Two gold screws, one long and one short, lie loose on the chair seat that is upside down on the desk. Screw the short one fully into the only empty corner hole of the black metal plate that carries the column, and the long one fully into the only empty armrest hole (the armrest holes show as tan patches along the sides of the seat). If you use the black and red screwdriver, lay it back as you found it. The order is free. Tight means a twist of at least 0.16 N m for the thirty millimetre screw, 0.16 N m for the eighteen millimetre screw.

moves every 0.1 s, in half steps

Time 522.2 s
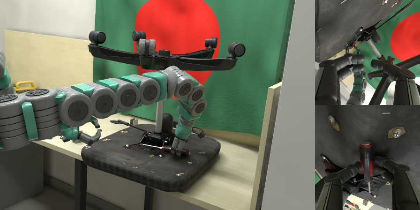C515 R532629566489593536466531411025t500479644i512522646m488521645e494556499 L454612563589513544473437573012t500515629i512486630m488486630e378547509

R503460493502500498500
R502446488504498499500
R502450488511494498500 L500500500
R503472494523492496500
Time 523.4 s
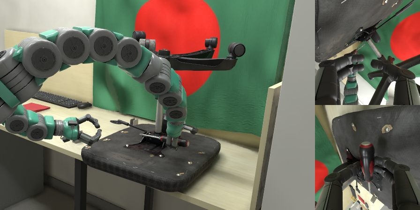C515 R527616557513576564464564432025t500479644i512522646m488521646e480527482 L454612563589512544473437573012t500515629i512486630m488486630e378547509

R457490469499530484500
R458484476496528479500
R460480484493524474500
R463470493494516470500
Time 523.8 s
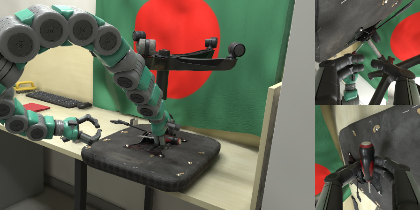C515 R520613552536573558463568437025t500479644i512522646m488521646e466518479 L454612564589513544473437573012t500515629i512486630m488486630e378547509

R467470502494506466500
R474466509495500464500
R477470514494494466500
R482466519494490466500
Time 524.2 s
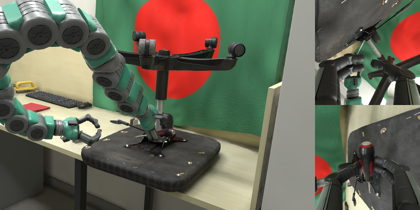C515 R514607553550566557478573435025t500479644i512522646m488521646e459518473 L454612563589513544473437573012t500515629i512486630m488486630e378547509

R486468520494486466500
R484470519496484469500
R484470519496484469500
R484472521498484469500
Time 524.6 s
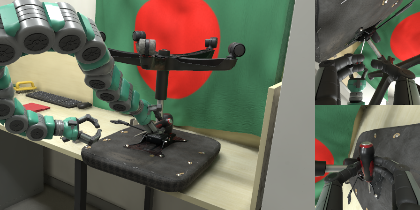C515 R511601557557556560502573431025t500479644i512522646m488521646e458521469 L454612564589513544473437573012t500515629i512486630m488486630e378547509

R484472521498482469500
R482472519500480469500
R482474517500480469500
R478478518497478471500
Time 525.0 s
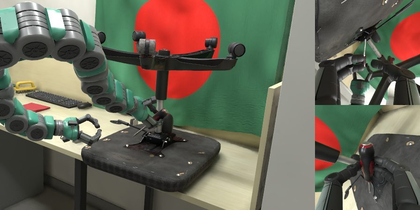C515 R507594562560542569530568433025t500479644i512522646m488521646e458525466 L454612564589513544473437573012t500515629i512486630m488486630e378547509

R478480518497478471500
R479480516499478471500
R479480516499478473500
R476482518499476473500
